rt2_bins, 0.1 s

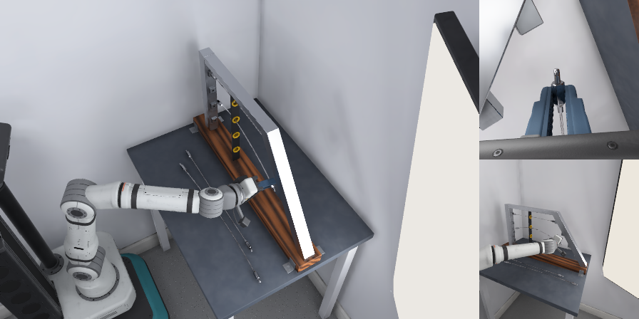R 671 -215 188, 95 9 -30, -31 36 -88, 12. Base. Camera 194 -910 1322, 30 56 -77, 88 -48 -1

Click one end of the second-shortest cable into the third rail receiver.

0 130 134 139 113 123 131 254 128 128 128
